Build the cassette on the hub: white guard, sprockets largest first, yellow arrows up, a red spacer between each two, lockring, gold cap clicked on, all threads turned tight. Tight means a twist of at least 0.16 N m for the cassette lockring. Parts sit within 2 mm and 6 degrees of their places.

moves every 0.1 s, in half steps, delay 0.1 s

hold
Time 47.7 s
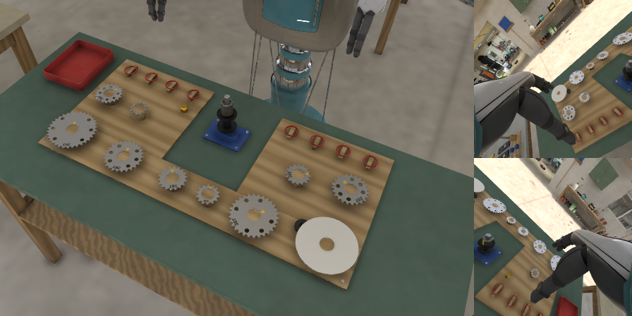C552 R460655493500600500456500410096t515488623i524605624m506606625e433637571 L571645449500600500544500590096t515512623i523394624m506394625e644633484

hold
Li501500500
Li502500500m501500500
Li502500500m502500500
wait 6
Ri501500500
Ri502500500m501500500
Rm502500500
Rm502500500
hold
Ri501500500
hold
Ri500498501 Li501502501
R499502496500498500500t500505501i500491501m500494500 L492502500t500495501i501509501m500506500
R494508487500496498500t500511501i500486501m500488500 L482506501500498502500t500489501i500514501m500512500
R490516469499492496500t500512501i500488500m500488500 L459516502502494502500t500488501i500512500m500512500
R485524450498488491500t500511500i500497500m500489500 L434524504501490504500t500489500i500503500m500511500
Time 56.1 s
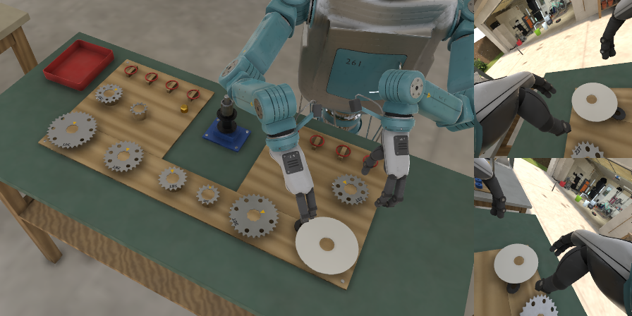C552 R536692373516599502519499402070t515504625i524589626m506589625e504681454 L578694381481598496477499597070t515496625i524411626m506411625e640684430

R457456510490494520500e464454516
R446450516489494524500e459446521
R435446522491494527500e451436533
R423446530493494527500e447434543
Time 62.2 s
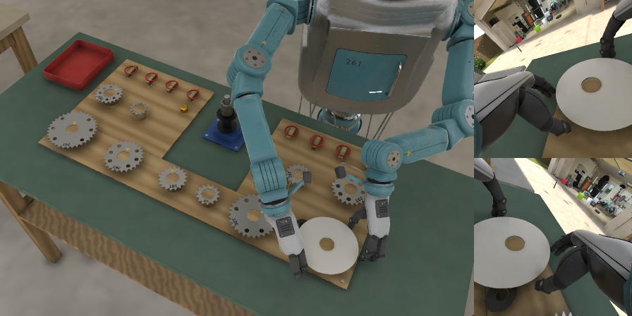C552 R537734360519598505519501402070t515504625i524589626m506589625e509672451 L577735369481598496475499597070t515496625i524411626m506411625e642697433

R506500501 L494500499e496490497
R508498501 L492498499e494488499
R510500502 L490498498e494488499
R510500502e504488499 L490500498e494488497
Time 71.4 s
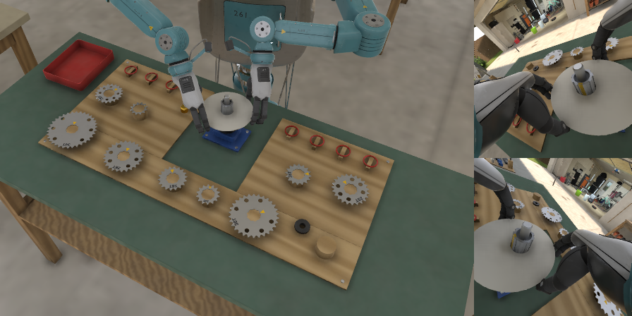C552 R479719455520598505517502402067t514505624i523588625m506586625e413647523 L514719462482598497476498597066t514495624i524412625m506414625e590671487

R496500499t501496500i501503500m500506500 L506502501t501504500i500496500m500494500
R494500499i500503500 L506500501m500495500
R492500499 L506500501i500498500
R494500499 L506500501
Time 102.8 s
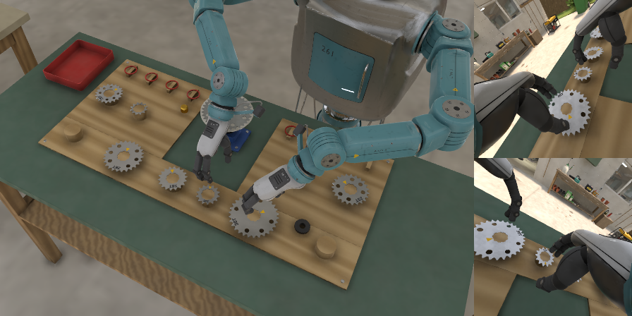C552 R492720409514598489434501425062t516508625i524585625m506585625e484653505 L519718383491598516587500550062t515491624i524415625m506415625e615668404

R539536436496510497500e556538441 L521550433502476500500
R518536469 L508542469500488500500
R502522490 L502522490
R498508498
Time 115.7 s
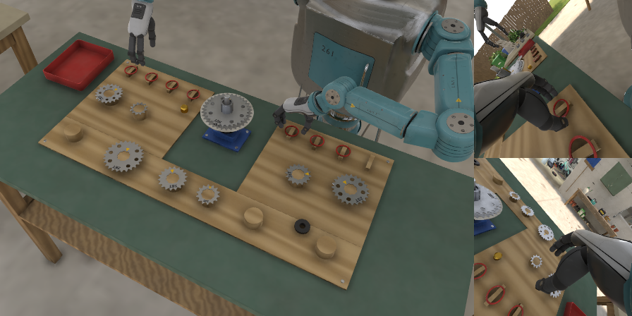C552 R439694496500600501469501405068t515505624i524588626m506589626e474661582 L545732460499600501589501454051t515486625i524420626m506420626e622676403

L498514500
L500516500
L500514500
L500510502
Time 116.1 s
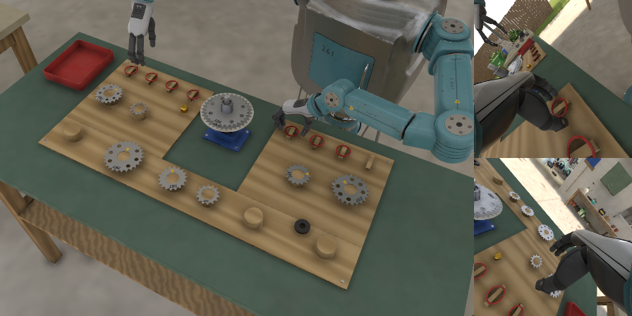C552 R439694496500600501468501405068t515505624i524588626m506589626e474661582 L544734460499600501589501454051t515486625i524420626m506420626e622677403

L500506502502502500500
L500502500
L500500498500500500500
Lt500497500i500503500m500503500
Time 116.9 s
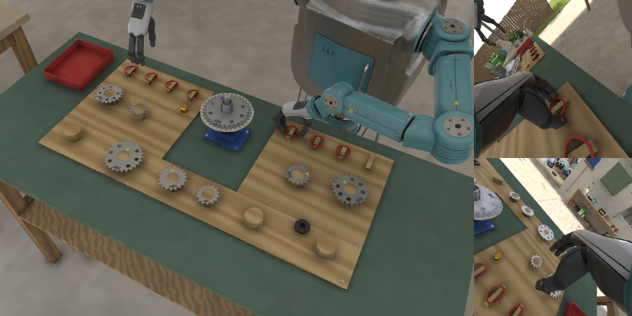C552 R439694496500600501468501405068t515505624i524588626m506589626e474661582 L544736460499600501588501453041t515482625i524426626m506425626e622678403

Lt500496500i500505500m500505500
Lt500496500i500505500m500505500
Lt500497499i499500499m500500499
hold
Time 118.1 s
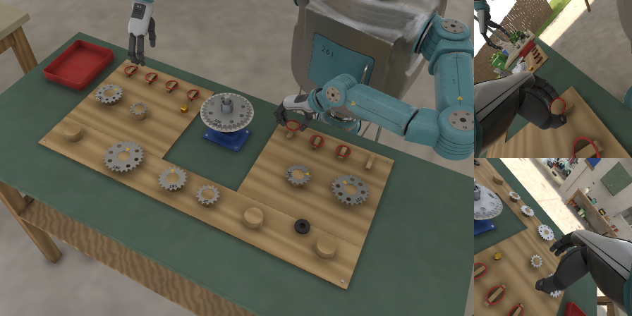C552 R439694496500600501468501405068t515505624i524588626m506589626e474661582 L544727460499600501588501453039t515480624i524427625m506427625e622672402

L500484500
hold
hold
L492488500
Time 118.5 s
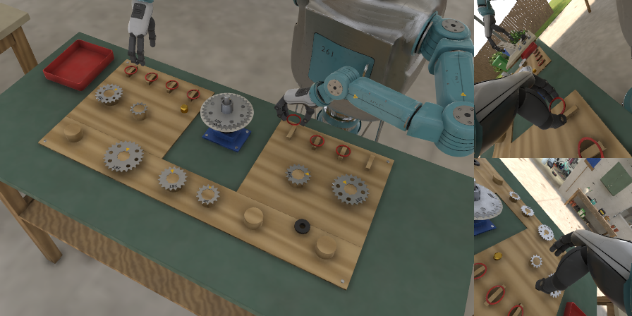C552 R439694496500600501468501405068t515505624i524588626m506589626e474661582 L544724460499600501588501453039t515480624i524427625m506427625e622670402

L480474500498500498500
L461454501496500497500
L445436500495500495500
L435420502493500493500
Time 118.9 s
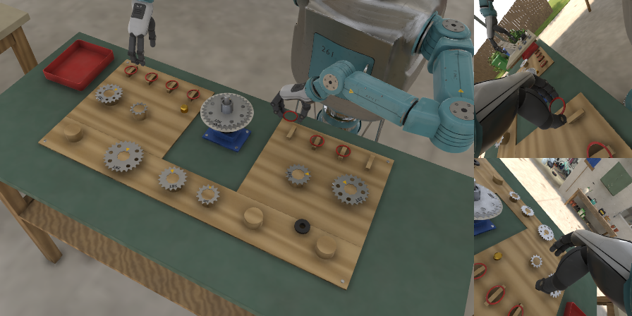C552 R439694496500600501468501405068t515505624i524588626m506589626e474661582 L540718460500600500588500453039t515480624i524427625m506427625e618667403

L428416503493500493500
L420420503493500495500e429446541
L412430502493500493500e423456550
L402450504493500493500e415472561
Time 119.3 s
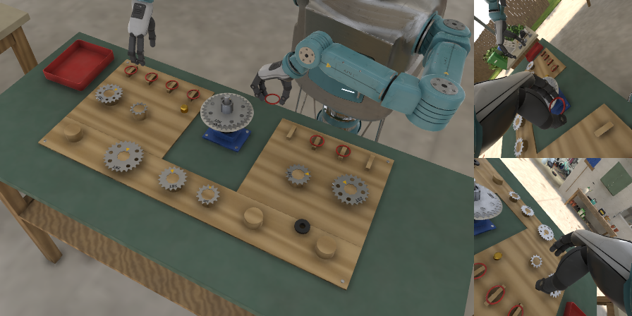C552 R439694496500600501468501405068t515505624i524588626m506589626e474661582 L525701460506600495588493453039t515480624i524427625m506427625e603656410

L394472502493500493500e411484573
L400492501495498495500
L414512500494498497500
L443536499
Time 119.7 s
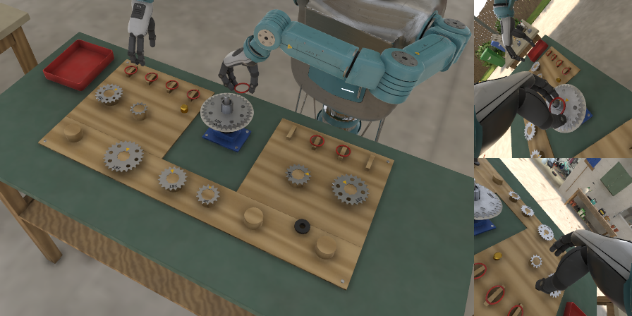C552 R439694496500600501468501405068t515505624i524588626m506589626e474661582 L502694461513599491587485454039t515480624i524427625m506427625e580653429

L470552498
L490548498498500502500
L498534498
L500518500
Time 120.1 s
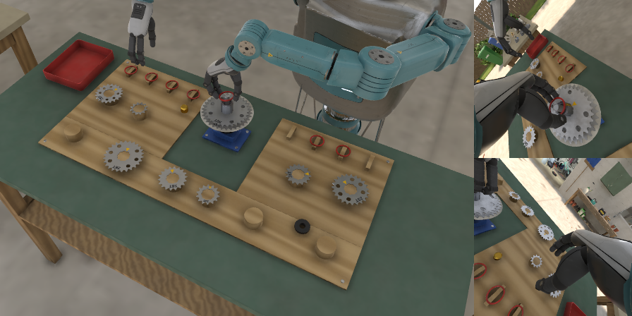C552 R439694495500600501469501405068t515505624i524588626m506589626e474661582 L496703460513599490587483454039t515480624i524427625m506427625e577658431

hold
hold
hold
L500504500
L498508500
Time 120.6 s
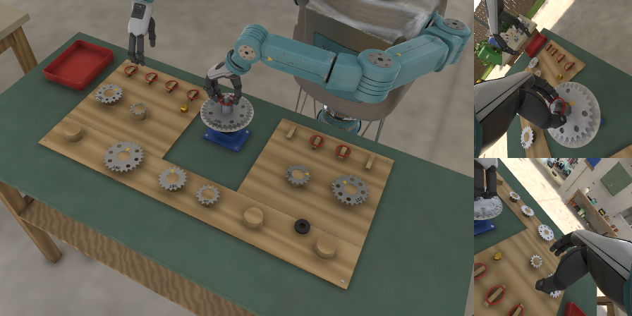C552 R439694496500600501468501405068t515505624i524588626m506589626e474661582 L496705460513599489587484454039t515480624i524427625m506427625e578659431

L498508498
L500504498
L502502498
L505502497502500500500
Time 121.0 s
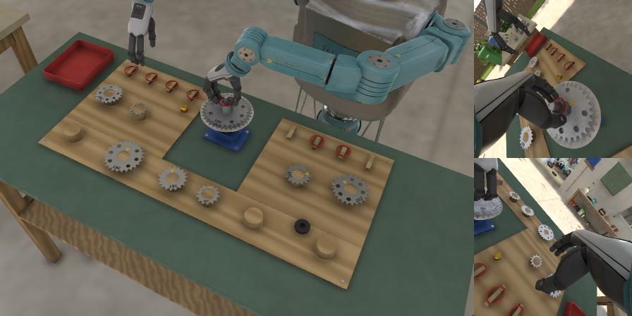C552 R439694496500600501468501405068t515505624i524588626m506589626e474661582 L496706460513599489587484454039t515480624i524427625m506427625e577659430

L505502495509500508500
L503502496514500513500e526512468
L503502496517500516500m500501500
L503504496515500515500
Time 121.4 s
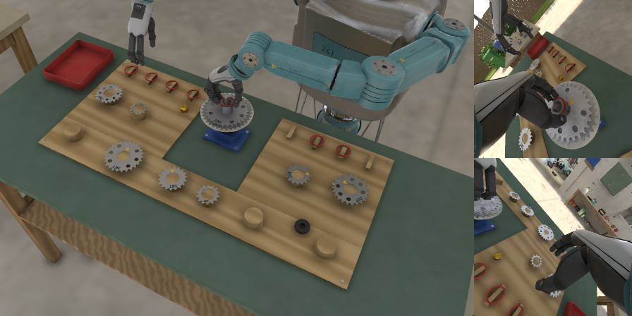C552 R439694496500600501468501405068t515505624i524588626m506589626e474661582 L496707460508600495588491453038t515480624i524427625m506426625e580661427

L502508498
L500514500504500503500
L500516500
L500514500
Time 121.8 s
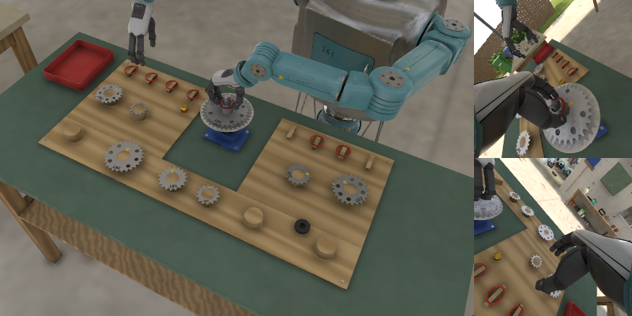C552 R439694496500600501468501405068t515505624i524588626m506589626e474661582 L496708460501600502588500453039t515480624i524427625m506426625e584664423

L500514500
L500514500i500501500
Lt500499500m500501500
L500502500t500501500i500499500m500499500
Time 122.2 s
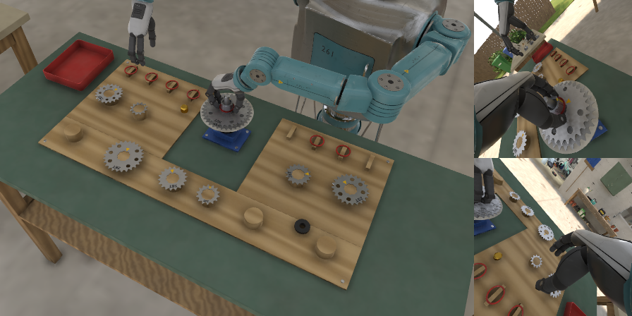C552 R439694496500600501468501405068t515505624i524588626m506589626e474661582 L496712460501600502588500453039t515480624i524427625m506426625e584667422

Lt500502500i500498500m500498500
Lt500502500i500498500m500497500
Lt500503500i500497500m500497500
Lt500505500i500496500m500496500
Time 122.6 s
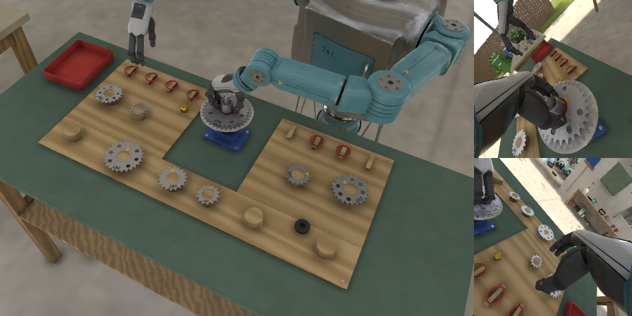C552 R439694496500600501468501405068t515505624i524588626m506589626e474661582 L496712460501600502588500453042t515482624i524425625m506424625e584667422

Lt500504500i500496500
hold
hold
hold
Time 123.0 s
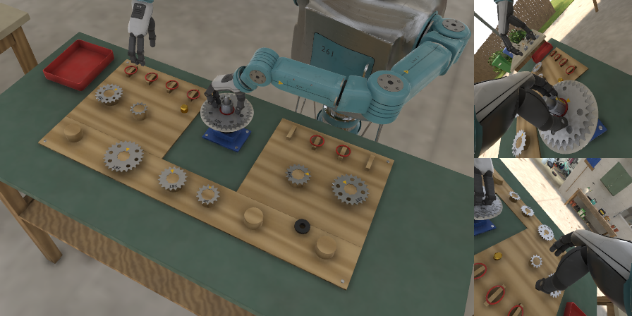C552 R439694496500600501468501405068t515505624i524588626m506589626e474661582 L496712460501600502588500453050t515486624i524420625m506421625e584667422

hold
R505500485498500500500t500505500i500496500m500495500 L500486500500494500500
R513500466498502498500e496484479 L500468500502486500500t500502500i500498500m500498500
R525500435499504496500t500505500i500496500m500495500e487474459 L501442496504474501500t500503500i500497500m500497500
R536498409497504493500i500499500m500499500e483470440 L500426488506464501500
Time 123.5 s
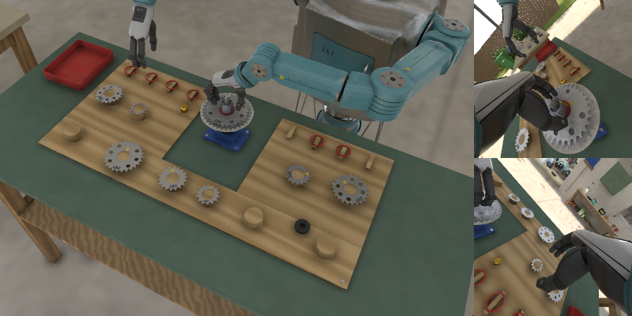C552 R441694491501600500467500405061t515509624i524585626m506584626e473660580 L496707460500600503592501460052t515487624i524419625m506420625e584664422

R541500394497504493500t500510500i500495500m500495499e482470423 L502434466508458500500
R544500386497506493500t500501500i500499500m500499500e486472416 L505454442508454500500
R544502384497506493500t500507499i500496499m500496499e491472409 L506476414508452501500
R544500384495506493500t500496500i500501500m500501500e496476404 L506492393508450501500
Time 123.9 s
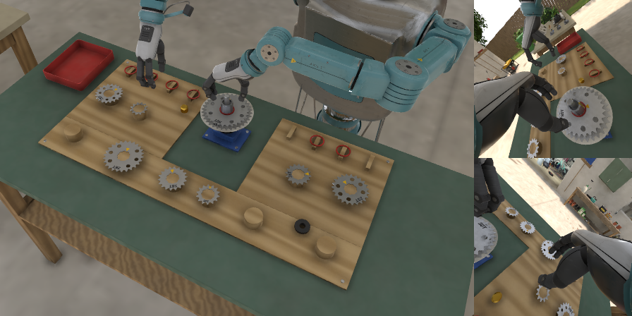C552 R451694464507600498464501407051t515515624i524582625m506581625e469652559 L497694448498600509600503495056t515489624i524418625m506418625e591654418

R544498384495506493500i500501500e503480401 L508500381508450501500
R544500384496504491500e510484396 L508502381508450501500
R544500386495504493500 L510502382508450500500
R544502386495506493500 L509500380508448500500e520496490
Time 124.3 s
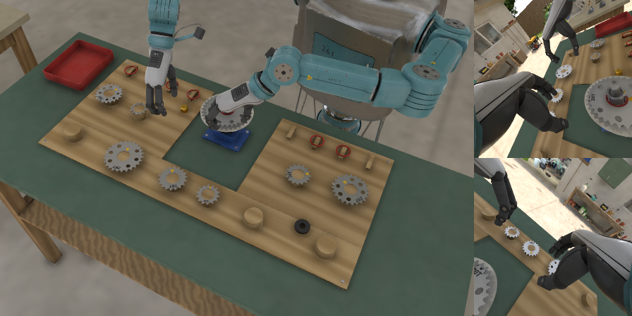C552 R461694440513599496460501408056t515512624i524582625m506582625e471648536 L499694423493599514594502533056t515489624i524418625m506418625e597654414

R544500386495506493500 L508500381508448501500e511494494
R544500386497506493500 L508500383506450501500e504498499
R543500390497506493500 L509500390506452501500e493498503
R540500400495506495500 L507500400506456501500e489504506
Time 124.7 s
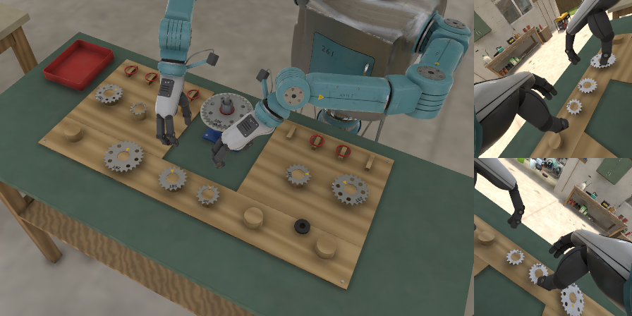C552 R471694415519598493456502410056t515512624i524582625m506582625e480650513 L501694398487598516576500565056t515489624i524418625m506418625e598653413

R526500426496504497500 L506500426504468501500
R515500454498502498500 L504500456502480500500
R506498479 L500500480500490500500
hold
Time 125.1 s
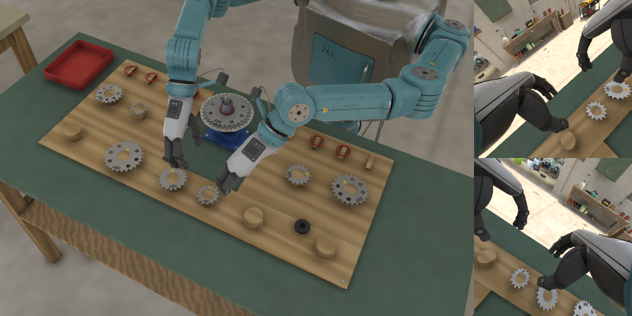C552 R476694404521597492455502411056t515512624i524582625m506582625e488652501 L501694386483597516563498577056t515489624i524418625m506418625e596654414

hold
hold
hold
hold
B501497500
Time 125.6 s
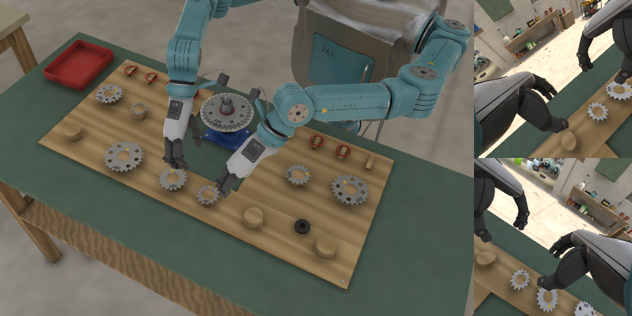C552 R475694404521597491455502411056t515512624i524582625m506582625e488652501 L501694386483597516563498577056t515489624i524418625m506418625e596654414

B502489500
B504478500
B505466500
B507456500
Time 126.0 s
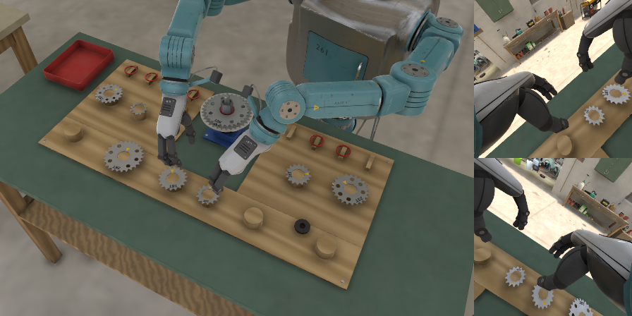C552 R470694407520598491455502411056t515512624i524582625m506582625e484652503 L496694389483597516563498577056t515489624i524418625m506418625e592654417

B509449501
B510444501
L500500500 B510440501
B511438500
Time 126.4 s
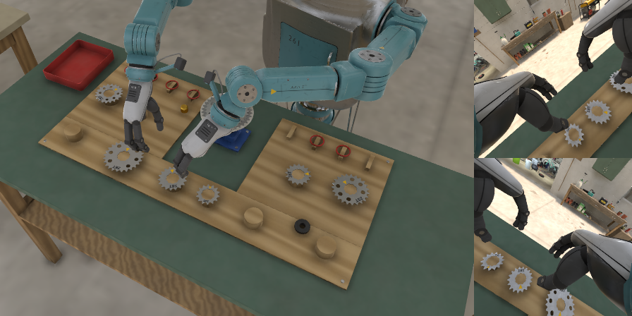C552 R446694420521597491455502411056t515512624i524582625m506582625e458652517 L472694403483597516563498577056t515489624i524418625m506418625e566654431

B511439500
B510442501
B509447501
B508455500
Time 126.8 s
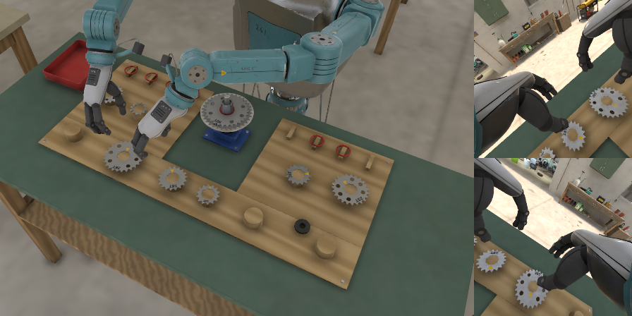C552 R422694432521597491455502411056t515512624i524582625m506582625e435652530 L448694415483597516563498578056t515489624i524418625m506418625e543654444

B506464500
B504473500
B502484500
hold
